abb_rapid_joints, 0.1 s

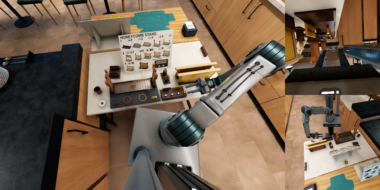R joints 44 63 4 100 28 86 12, 375 -121 913, -28 91 -30, -96 -29 0, 34. Torso joints 610. Base. Head 8 66. Camera -17 158 1598, 40 6 -91, 14 -99 0
MoveAbsJ [43.8,62.6,4.0,99.7,28.2,86.0,11.8], vmax, fine, tool0;
g_MoveTo 34.4;
Set_torso [610.3];
Set_base [0.0,0.0,0.0];
Set_head [8.0,65.9];

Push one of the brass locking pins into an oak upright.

MoveAbsJ [44.6,67.7,3.1,91.0,27.0,89.5,12.5], vmax, fine, tool0;
Set_base [0.1,0.0,0.0];
Set_head [7.8,65.8];
